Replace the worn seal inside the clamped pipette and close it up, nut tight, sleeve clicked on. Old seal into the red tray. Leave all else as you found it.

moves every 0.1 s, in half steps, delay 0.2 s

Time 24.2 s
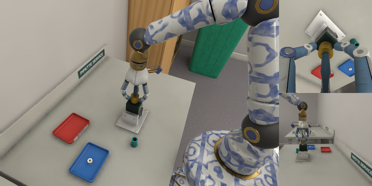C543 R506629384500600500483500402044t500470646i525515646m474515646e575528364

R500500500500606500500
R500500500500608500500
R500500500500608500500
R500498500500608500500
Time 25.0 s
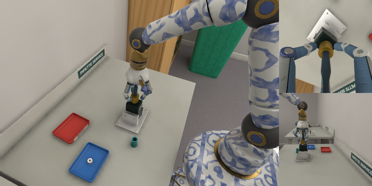C543 R506629384500600500406500534044t500470646i525515646m474515646e570525354

R500500500499608502500
R500500500500608500500
R500500500500608500500
R500500500500608500500
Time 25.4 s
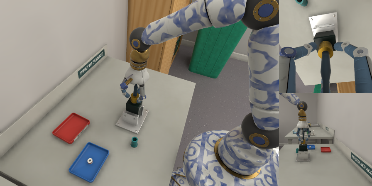C543 R506629384500600500460500592044t500470646i525515646m474515646e568525351

R502500501500606500500
R500500500500606500500
R500498500500608500500e495500491
R500500500500608500500
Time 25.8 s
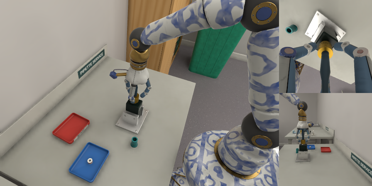C543 R506629384500600500530500595044t500470646i525515646m474515646e566525348

R500500500500608500500
R499500497500608500500
R500500500500606500500t500503500i498499500m502499500
R502500501500606500500t500504499i495497499m505497499
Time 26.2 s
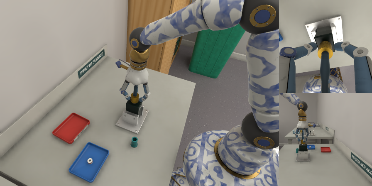C543 R506629384500600500594500533044t500470646i525515646m474515646e565525345

R500500500500604500500t500502500i499499500m502499500
R500500500500584500500t500504500i497498500m504498500e486504478
R500502500498564499500i497498501e465512452
R501502498498554499500t500504500m504498500e444524425
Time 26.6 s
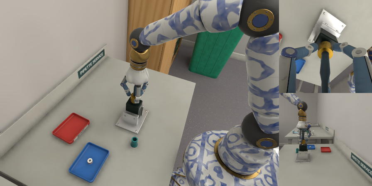C543 R506629384500600500593500464037t500473646i523513646m477513646e563525342

R498500499500550500500t500499500i496497500m499500500e436534413
R499496502502532501500t500499500i495497500m499500500e456526441
Rt500504499i495497498m504497499
Rt500510497i487493494m513493495
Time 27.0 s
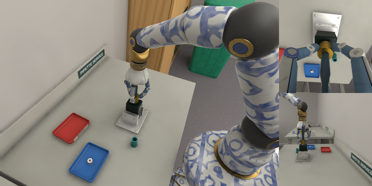C543 R506629384500600499567500426033t500475647i520511647m479512646e552530328

Rt500516493i480489488m519489490
R500500500501496498500t500511495i484491491m515492492
R500500500500460500500t500510496m514492493e495504496
R500498500500416500500
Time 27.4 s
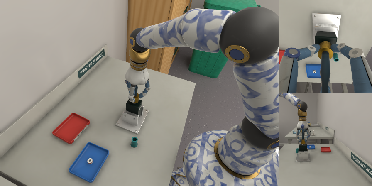C543 R506629384500600500566500425027t500478646i519511647m481511646e550531325

R500498500500396500500t500511495i484490491m515492492
R500498500500392500500t500513495i482489490m517491491
R500498500502392501500t500514493i480488488m519490489
R500498500502392501500t500515493i479488487m520489489
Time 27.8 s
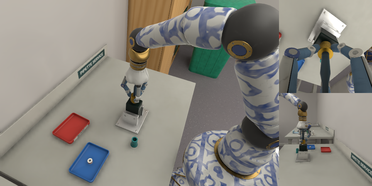C543 R506629384500600500597500476028t500478646i519511647m481510646e552530327

R500498500500392500500
R500498500499392502500
R500498500499392502500
R500498500500392500500
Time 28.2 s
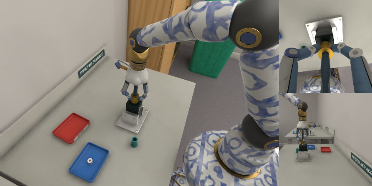C543 R506629384500600500583500555027t500478645i518511646m481510646e556528332

R500498500502392501500
R500498500502394501500
R500498500500394500500
R500498500500392500500
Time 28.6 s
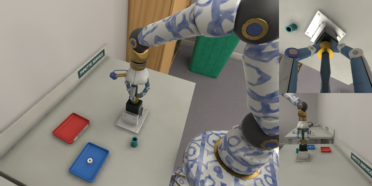C543 R506629384500600500516500599027t500478645i518511646m481510646e559526337

R500498500500392500500i480487488m521490489
R500498500500392500500
R500498500500392500500
R500498500500392500500
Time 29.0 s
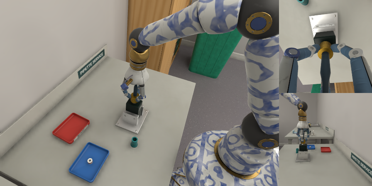C543 R505629384500600500439500580027t500478645i519511646m481510646e561526340

R500498500500392500500
R500498500500392500500
R500498500500394500500
R500498500500394500500
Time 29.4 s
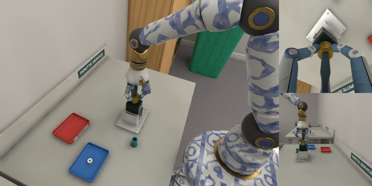C543 R505629384500600500400500510027t500478645i519510646m482511646e564525343

R500498500500392500500
R500498500500392500500
R500498500500392500500
R500498500500392500500
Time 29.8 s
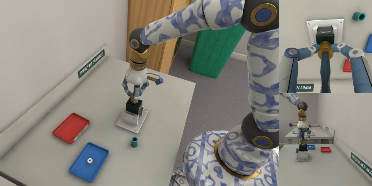C543 R505629384500600500425500434027t500478646i519510646m482511646e566525347

R500498500500392500500
R500498500500392500500
R500498500500392500500i479489488
R500498500500392500500
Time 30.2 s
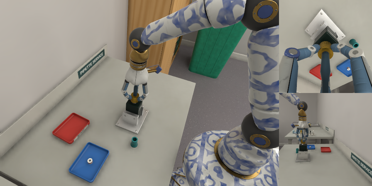C543 R505629384500600500497500400027t500478646i519510646m482511646e568525350

R500498500500392500500
R500498500500396500500t500512495i483490491m517491492
R500500500501414498500t500505498i493496497m507497497e513504525
R501502498501436498500t500499500i501500500m499500500e527514558
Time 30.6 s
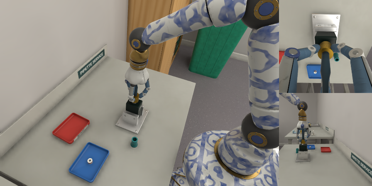C543 R505629384500600500571500429027t500478645i519511646m482511646e569525353

R501504498498446499500t500499500e540526588
R502502501498450499500t500498500i501501500m498501500e544540603
R499498502500466500500t500498500i501501500m498502500e534536576
R499498502499486502500i502501500
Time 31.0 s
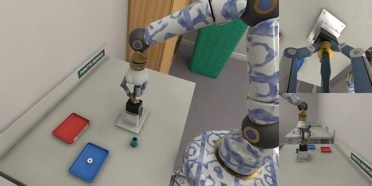C543 R505629384501600500596499472031t500476646i521512647m480511646e575528365

hold
Rt500501500
R501500498500502500500t500499500i502501500m499500500
R501500498500534500500t500497500i503502499m497502500e502502505
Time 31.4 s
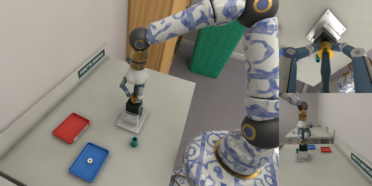C543 R505629384500600500598500483035t500474646i522513647m478513646e579533374

R500500500500576500500t500496501i503502500m496502501
R499500502500600500500
R498498499502608501500
R500498500502608501500t500499500
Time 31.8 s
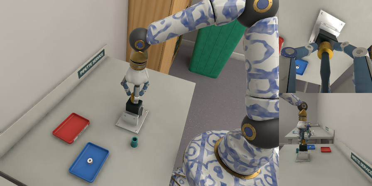C543 R505629384500600500590500456040t500472646i525514646m476514646e579533374

R502500501500608500500
R500500500500608500500
R500498500500608500500
R500498500500608500500
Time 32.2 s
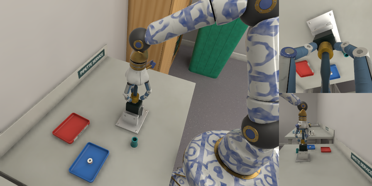C543 R505629384500600500519500402043t500470647i526515647m474515647e576529367

R500500500500608500500
R500500500500606500500
R500498500500606500500
R500498500500608500500
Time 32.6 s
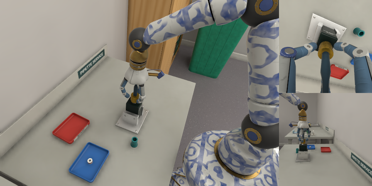C543 R505629384500600500441500419043t500470647i526515647m474515647e573527361

R500500500500608500500
R500500500502606501500
R500500500502608501500
R501500498499608502500
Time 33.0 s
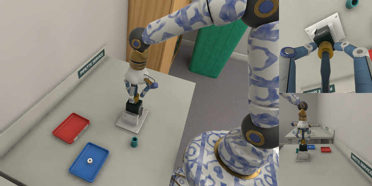C543 R505629384500600500401500487043t500470647i526515647m474515647e571526357

R500500500499608502500
R500498500500608500500
R500498500500606500500
R502500501500606500500
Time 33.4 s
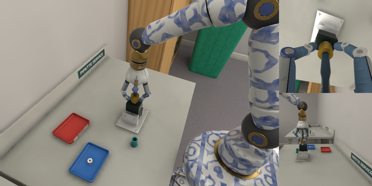C543 R505629384500600500423500564043t500470647i526515647m474515647e569525353

R500500500500608500500
R500500500500608500500
R500500500500608500500
R500500500499608502500e497500492
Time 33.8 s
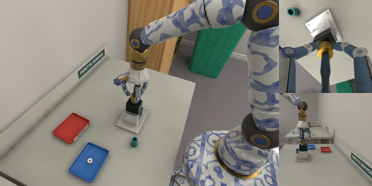C543 R505629384500600500494500600043t500470647i526515647m474515647e567525349

R500500500500606500500
R500498500500606500500
R501500498500608500500
R501500498500608500500
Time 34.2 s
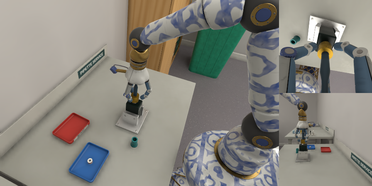C543 R505629384500600500569500573043t500470647i526515647m474515647e566525347

R500500500500608500500t500501500i499499500m501499500
R500500500500608500500t500503499i496497499m504498499
R502500501500606500500t500501500i499499500m501500500
R502500501500590500500t500505500i495497500m504498500
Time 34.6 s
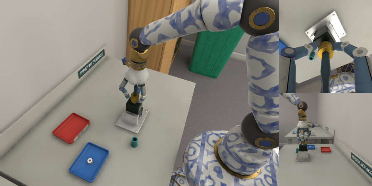C543 R505629384500600500600500499042t500471647i525515647m475514647e564525344

R500502500498568499500m504498500e471508461
R500502500498556499500t500505500i495498500m504497500e446520428
R499500497501552498500t500499500i495497500m504497500e434532412
R500496500503538499500t500499500i499500500m504497500e449530432
